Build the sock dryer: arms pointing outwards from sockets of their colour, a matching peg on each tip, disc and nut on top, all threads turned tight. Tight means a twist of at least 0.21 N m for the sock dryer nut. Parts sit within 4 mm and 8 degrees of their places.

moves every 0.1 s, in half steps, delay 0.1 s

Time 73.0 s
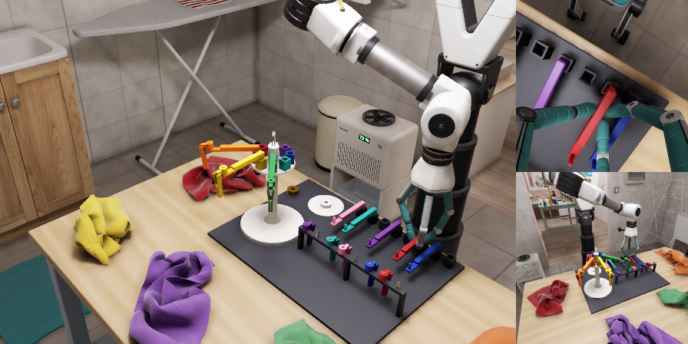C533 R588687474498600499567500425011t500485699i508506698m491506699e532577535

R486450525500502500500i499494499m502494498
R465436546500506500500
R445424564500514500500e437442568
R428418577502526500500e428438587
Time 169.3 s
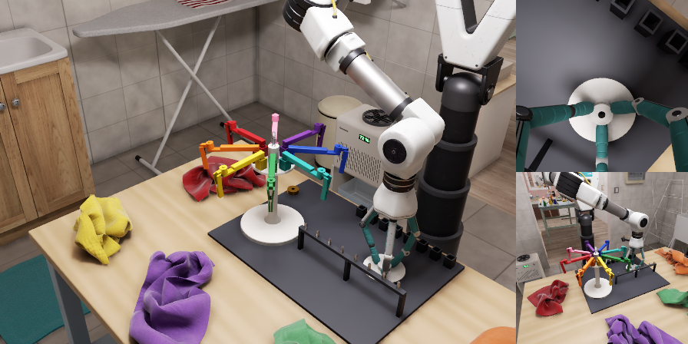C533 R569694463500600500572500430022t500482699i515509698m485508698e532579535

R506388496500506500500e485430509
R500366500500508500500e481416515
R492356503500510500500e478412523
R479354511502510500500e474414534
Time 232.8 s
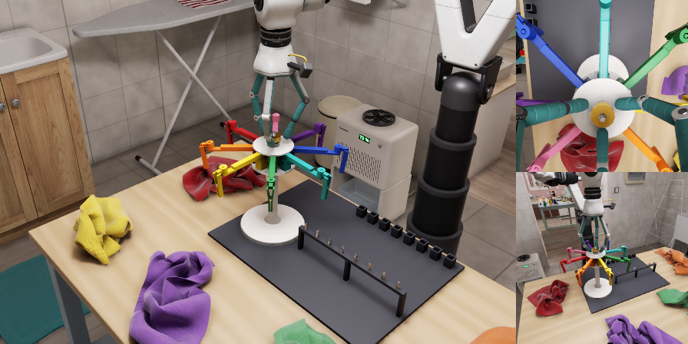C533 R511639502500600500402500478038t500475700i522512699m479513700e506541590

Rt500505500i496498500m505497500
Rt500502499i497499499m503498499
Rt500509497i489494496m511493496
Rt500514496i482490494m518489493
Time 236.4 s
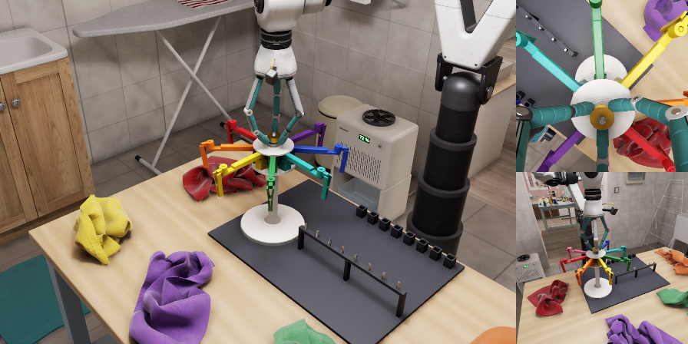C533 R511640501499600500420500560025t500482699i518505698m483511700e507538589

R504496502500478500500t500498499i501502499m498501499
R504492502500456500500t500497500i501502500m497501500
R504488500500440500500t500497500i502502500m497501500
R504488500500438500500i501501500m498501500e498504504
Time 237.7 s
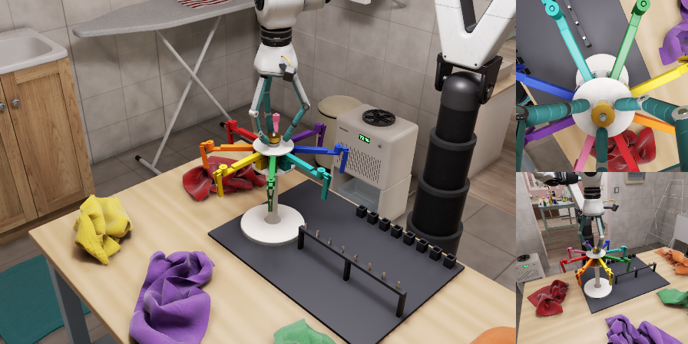C533 R512639502500600500403500524031t500479699i519511699m481511699e506539590

Rt500505500i497498500m504498500
Ri497498500m504498500
Rt500499500i497498500
Rt500506498i493496498m508495497
Rt500517494i481489492m520488492
Rt500524491i472484487m528484487
Rt500521492i474485489m526485489
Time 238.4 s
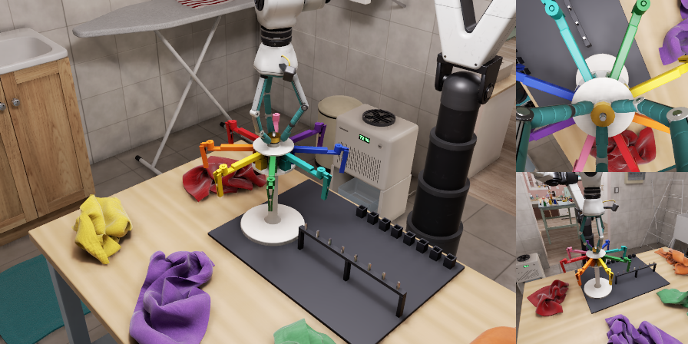C533 R512639502500600500403500524023t500483699i516509699m485509699e506539590

Rt500519494i476486490m524486490
Rt500518494m523487490
Ri477487490
Rt500517494m522487491
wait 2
R502498500500510500500
R502504500500528500500
R502506500500546500500
R502506498500558500500
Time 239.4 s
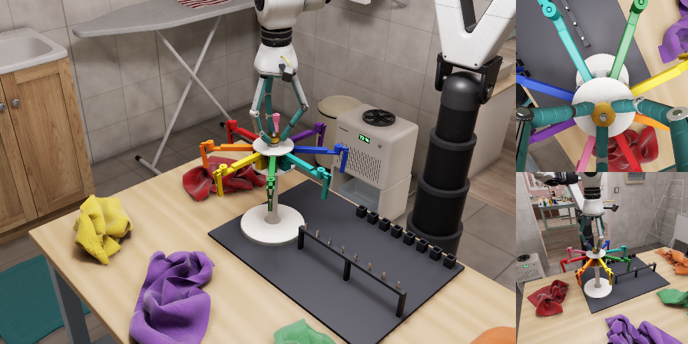C533 R512639502500600500406500533023t500483699i517508699m486510699e506539590

R502506500500560500500t500518494i474489490m522485490e502496496
R502506500500560500500t500518494i474491491m522483490
R502506502500548500500t500518494i473494491m521480490
R504504500500530500500
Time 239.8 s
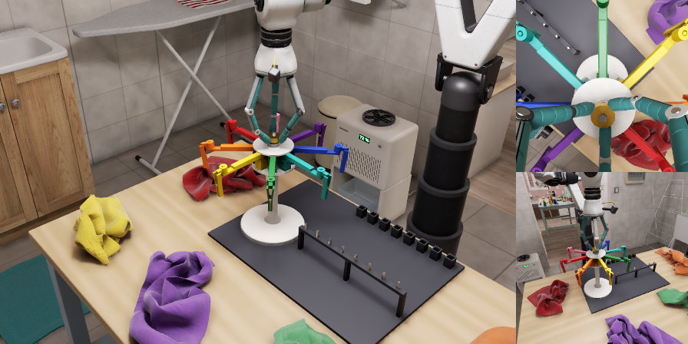C533 R511639502500600499422500563022t500484698i517504698m488513699e507538589

Ri472499491m518476490
R504504502502506500500i472501491m517475490
Ri472502491m515474490
Rt500517494i472503491m515473490
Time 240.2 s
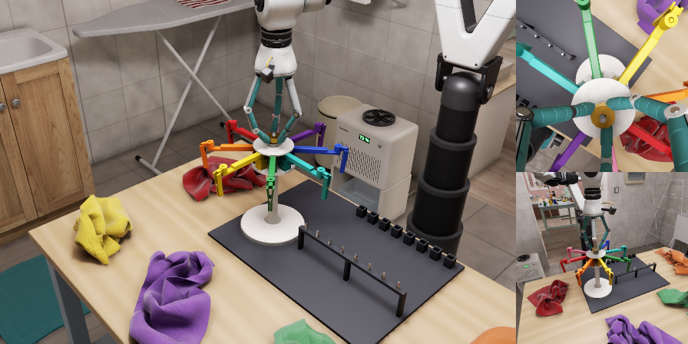C533 R511639502500600500428500569022t500484698i517503698m488514699e507538589

Ri471504492m514472490
hold
R504504502t501518494i470505491m515470489
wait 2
R504504502500516500500t501526490i459501485m527463481
R504504504500528500500t501528488i457500483m530461478
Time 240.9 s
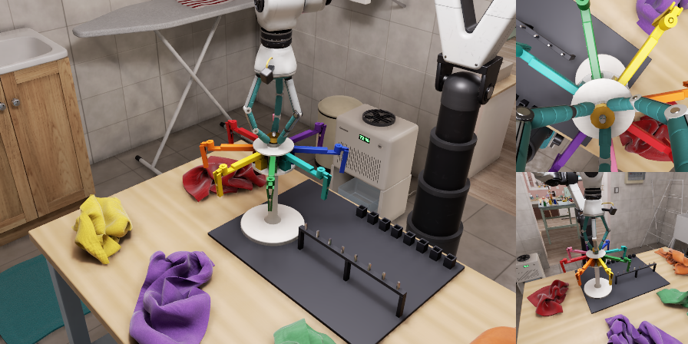C533 R511639501499600500428500569022t500484698i516504698m486513699e507538589

R504504504500538500500t501528489i456501483m530460478
R504504504500542500500t501528489i456503483m528459479
R506504504500542498500e504488496
R506504504500540498500t501528488i456507483m525455478e524446478
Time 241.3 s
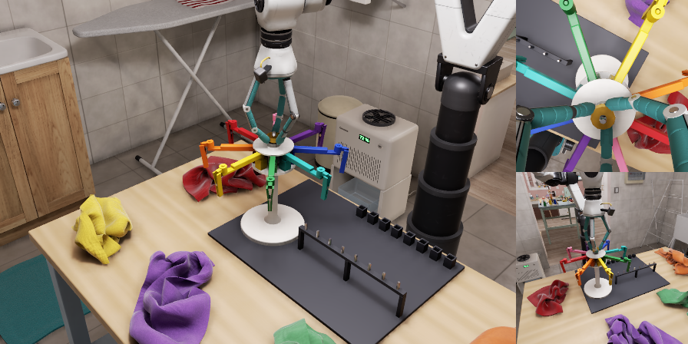C533 R511639501499600500443500582022t500485698i516501697m488515699e507537589

R504504504500530500500t501528489e528438476
hold
R504502504502510500500t501528489i456509485m522452479
Rt501526489i461510486
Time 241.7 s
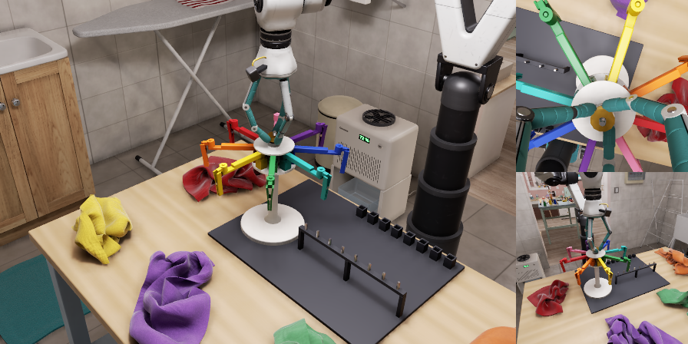C533 R511639501499600500456500590019t500486697i512500696m487518698e511529586

hold
R510504505500502500500
hold
hold
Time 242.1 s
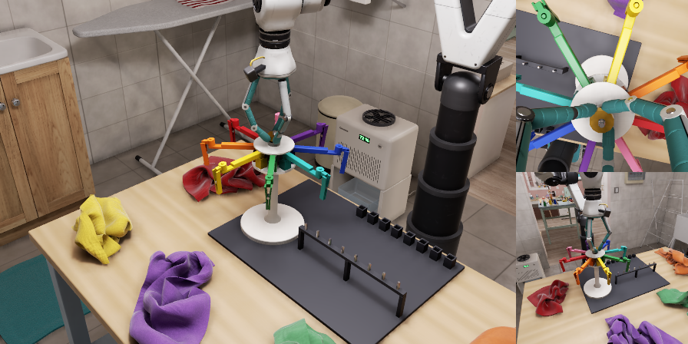C533 R511639501500600500457500590019t500487697i512500696m487518698e511528585

hold
Rt501522492i470501489m530462481
Rt500509497i487503497m513487495
R510502503500498500500t500499500i500501500m500500501
R510502505500496500500i500501500m498500500
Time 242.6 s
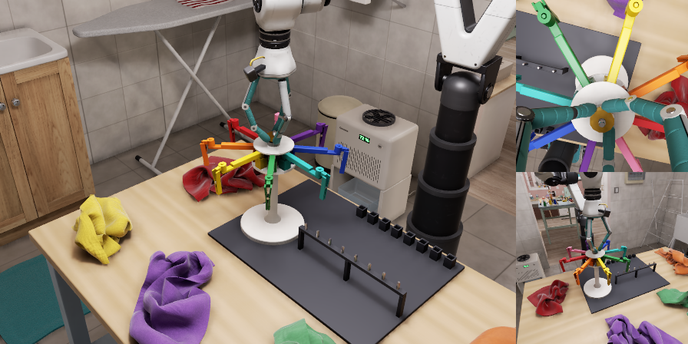C533 R511639501500600500457500590021t500486697i513500696m487518698e511528585

R510502505500494500500t500499499i500501499m497500500
R508500505500492498500t500499500i499502500m497500500
R508500505500478498500t500496500i501504500m496501500
R506498504500462500500t500493501i504510501m494498500
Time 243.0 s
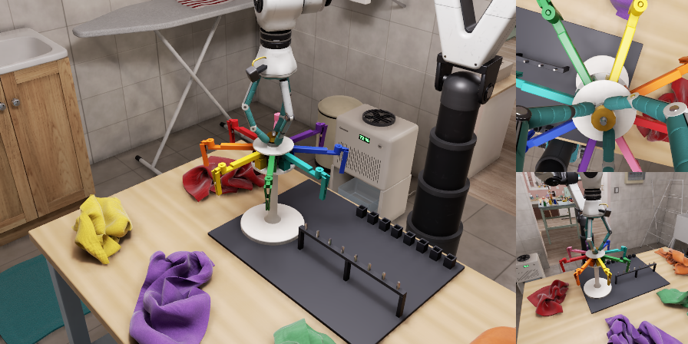C533 R511639501500600500452500588028t500482697i517500697m484519699e511529586

R506496504500444500500t500492502i506512503m495496501
R504492504500434500500t500495502i505512503m497494501e493512510
R504492504500434500500i503506502
R502494502500444500500i500501500
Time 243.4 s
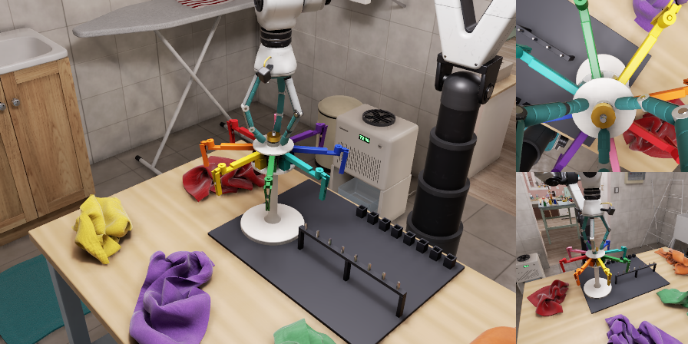C533 R511639502500600500428500569040t500475699i523513700m478515700e510530587

R504494500500464500500m500499500
hold
Ri499499500
hold
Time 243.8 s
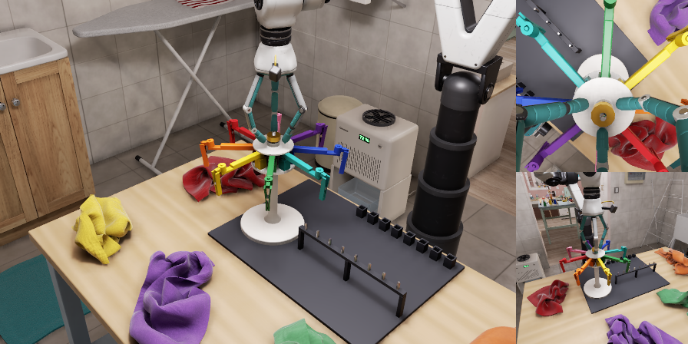C533 R511638502500600500415500553039t500475700i522513699m478513700e509531588

hold
R502500500500498500500t500505500i496497500m504497500
Ri491495500
Rt500505500i496498500m505497500
Rt500505500i499500500m505497500
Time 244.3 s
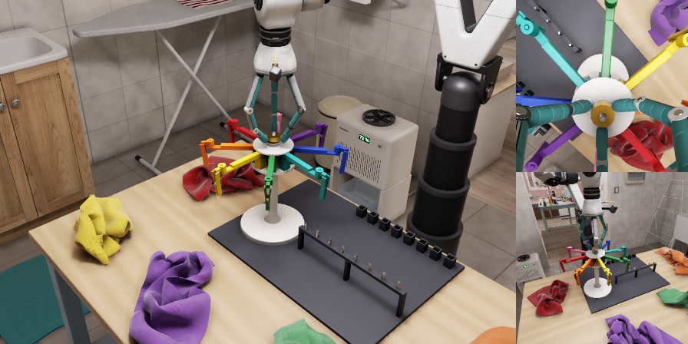C533 R511639502500600500415500552029t500479700i518510700m482511700e509532588

Rt500501499i497499499m502499499
Rt500507497i488493496m510494496
Rt500515494i477487491m520488491
Rt500519494i474485489m524486490
Rt500519493i473485488m526485489
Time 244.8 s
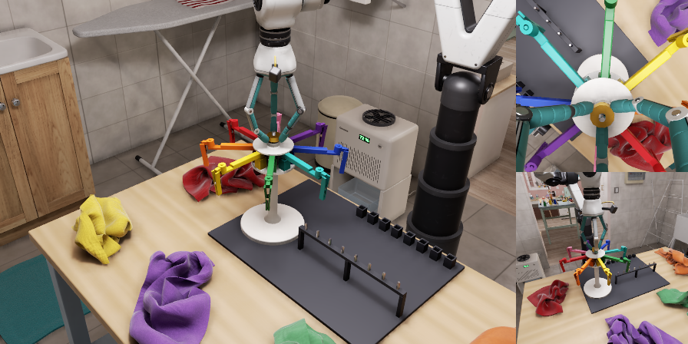C533 R511639502500600500415500552023t500483698i516508699m485509699e509532588

Ri472486488
R504500502500512500500
R506504502500526500500t500518494
R506504504502540500500m525484489
R508504505502548500500t500520493i469486487m526482488e504492496
R508502505500548500500t500522492i464486485m528479486
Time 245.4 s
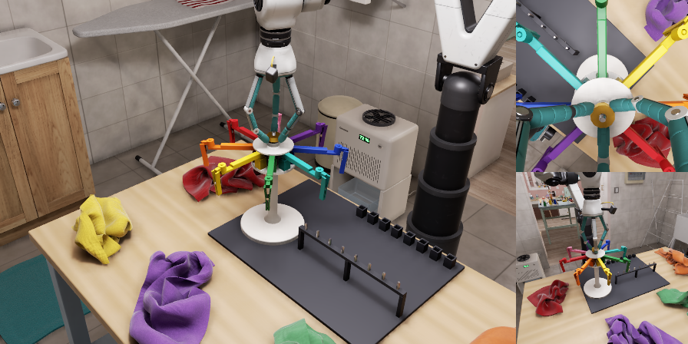C533 R511639502500600500424500565023t500483698i518506699m487511698e509531587

R508502503500546500500t500525491i459487482m529475484
R508502503500536500500t500526490i456489480m529472483
R506502502500528500500i455492481m526471484
Rt500524491i455495482m524469485
